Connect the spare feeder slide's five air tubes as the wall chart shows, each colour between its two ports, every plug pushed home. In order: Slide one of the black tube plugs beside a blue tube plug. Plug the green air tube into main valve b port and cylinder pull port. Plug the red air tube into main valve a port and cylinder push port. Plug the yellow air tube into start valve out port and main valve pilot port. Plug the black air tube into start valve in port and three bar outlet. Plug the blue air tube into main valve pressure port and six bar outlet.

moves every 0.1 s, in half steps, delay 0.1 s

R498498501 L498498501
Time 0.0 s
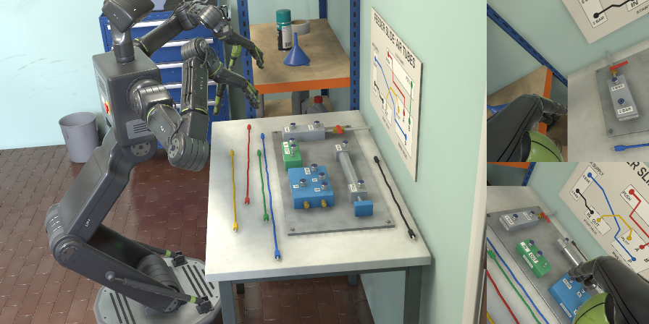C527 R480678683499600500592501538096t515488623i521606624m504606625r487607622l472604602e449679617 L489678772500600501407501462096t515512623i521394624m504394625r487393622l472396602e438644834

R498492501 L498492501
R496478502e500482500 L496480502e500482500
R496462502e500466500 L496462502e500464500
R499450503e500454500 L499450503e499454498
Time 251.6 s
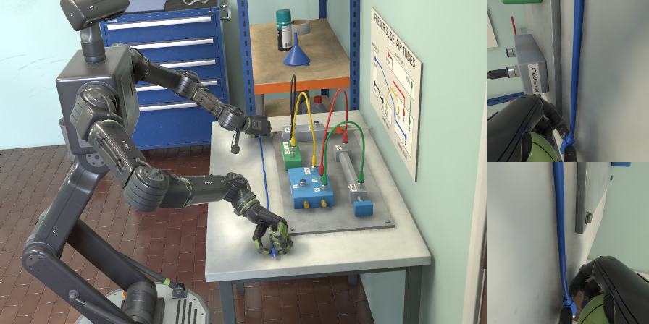C527 R501746587500560420600507505003t518534606i519558607m506545562r490543556l478542551e427682575 L497744774497560580400493501003t518467606i518442608m506455562r490458556l478458551e431698798

hold
hold
hold
hold
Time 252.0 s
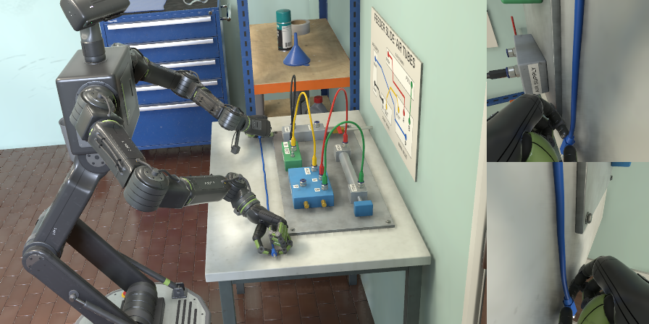C527 R501746587500560420600507505003t518534606i519558607m506545562r490543556l478542551e427682575 L497744774497560580400493501003t518467606i518442608m506455562r490458556l478458551e431698798

hold
hold
hold
hold
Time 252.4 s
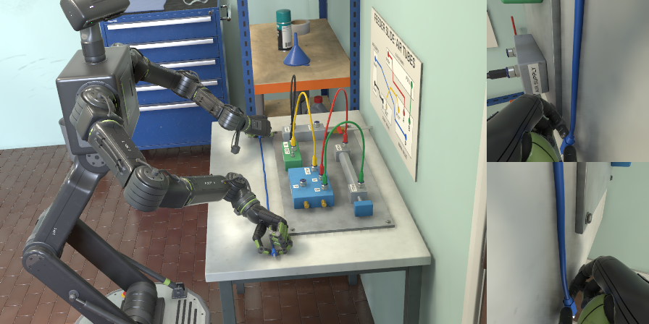C527 R501746587500560420600507505002t518534606i519558607m506545562r490543556l478542551e427682575 L497744774497560580400493501003t518467606i518442608m506455562r490458556l478458551e431698798

hold
Rt501509496i502490494m500500501r500500501 Lt500490495i503512492m500500502r500499501l501501501
Rt502515492i503484490 Lt501484491i504517488
Rt502516491i503483489 Lt501482490i502518487m500500501r500499500
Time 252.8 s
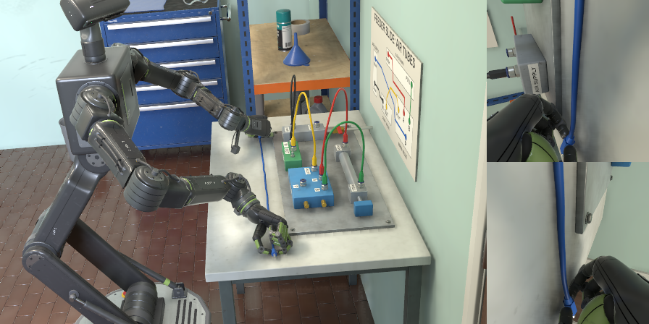C527 R501746587500560420600507505002t518534606i519558607m506545562r490543556l478542551e427682575 L497744774497560580400494501003t518467606i520442608m506455563r490458556l478458551e431698798

R500496500502500499500t501517491i502483489r500500499 L498502501i500518488m500500499
R500472500508504494500 L500476500493498499500l500499499
R498444501518510490500 L500450500482496495500t502482490
R498420505528516484500i503483489 L500428500472492490500
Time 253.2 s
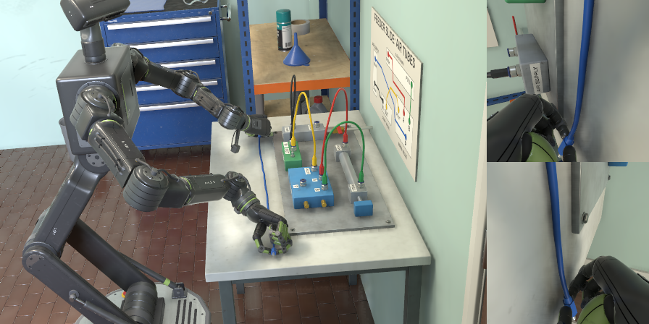C527 R501744587500562421600505504001t519535606i519557607m506545563r490543556l478542551e426681575 L498742774497562578400494501002t518466606i519444608m506455563r490457557l478458551e430697798

R499408512537520480500e481460476 L504416500464490487500
R498408516542522477500 L509416500456490484500
R500412520544524476500 L513418501453490483500
R501418523545526474500 L515420500452490484500e486468528
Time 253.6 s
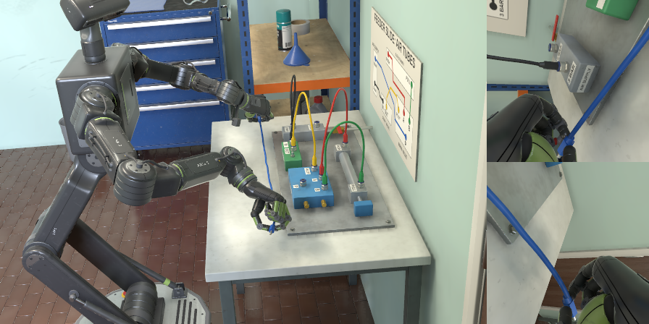C527 R501727590501580440599492490001t519535606i519557608m506545563r490543556l478542551e421673569 L499727773499581559400502495002t518466606i519444608m506455563r490457556l478458551e428691805

R501420528545526474500 L517424499452490484500e485468526
R502426534543526474500 L525428502450490485500
R502430545543526474500 L535432504451492487500
R505436557542528475500 L546436506451494487500
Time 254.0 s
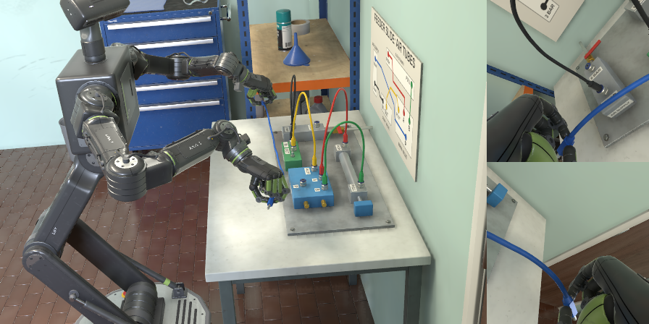C527 R502711597509595469592480466001t519535606i519557608m506545563r490543556l478542551e419669567 L503711772506596526402510486002t518466606i519444608m506455563r490457556l478458551e425685810

R508440562541530473500 L553440507451494487500
R506442565541530473500 L556440508450496485500
R506444565541530473500e539502524 L556442508450496485500
R508452568541530473500 L558452507449496487500
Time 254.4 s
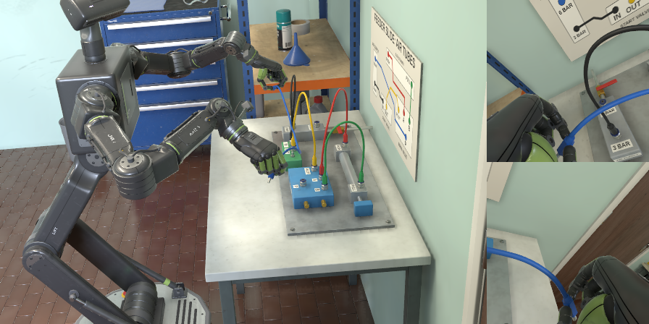C527 R504698611524597496577478440001t519535606i519557608m506545563r490543556l478542551e424670570 L515698771514598489403512478002t518466606i519444608m506455563r490457556l478458551e425683811

R509464577540532472500 L562464508449498487500
R516480587538534472500 L569478509450498489500
R519494594536534471500 L576494508448498492500
R522504600535534470500 L580510509448500492500
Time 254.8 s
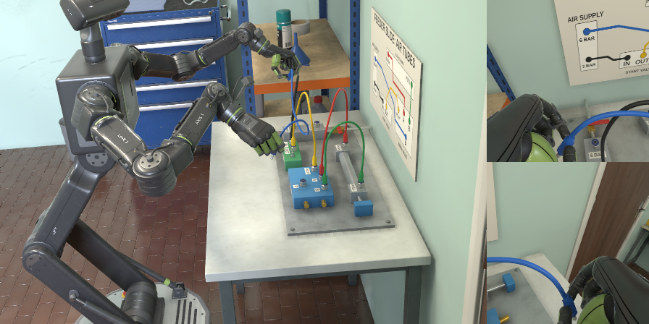C527 R508689629546588515556485419001t519535606i519557608m506545563r490543556l478542551e435674579 L529689771522586453404509472001t518466606i519444608m506455563r490457556l478458551e429685807

R521514598535532470500e556546589 L576526508453502492500
R517548580529526476500e532550573 L552560504466500493500
R511584554519518483500t500517491i504483487m500500499e507558551 L524592500481500497500
R502600525509510492500e487556525 L505600498493500499500
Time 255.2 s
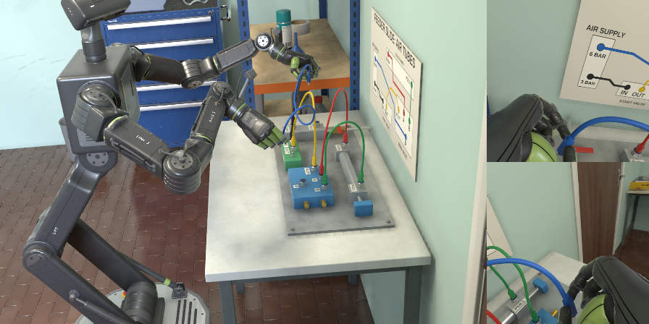C527 R514694649566572521534497406001t519535606i519557608m506545563r490543556l478542551e447684596 L546695772524564427404503471002t518466606i519444608m506455563r490457556l478458551e437690797

R498594505503504497500e478544505 L498584496
R498576496e480530498 L497564497
R498556496 L497548497
R498528496 L497526499
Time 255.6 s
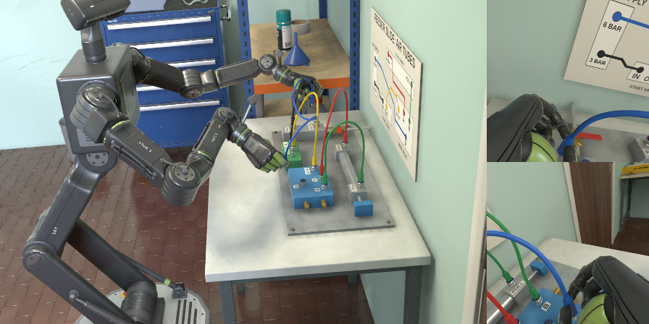C527 R515714653570568521529500404001t519535606i518557608m506545562r490543556l478542551e443694599 L547714772524561425404503471002t518466606i519444608m506455563r490457556l478458551e436697793

R497508499
hold
hold
hold
